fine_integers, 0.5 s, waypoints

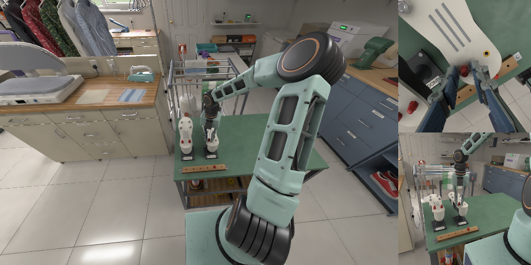R 495 21 175, 0 0 -100, -38 -92 0, 24. Base. Camera -1 128 783, 67 -6 -74, -9 -100 0
49533,2117,17506,30793,-6095,3,2361,0,0,0

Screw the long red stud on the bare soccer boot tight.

49530,2090,17522,31368,-848,4,2362,15,-50,2
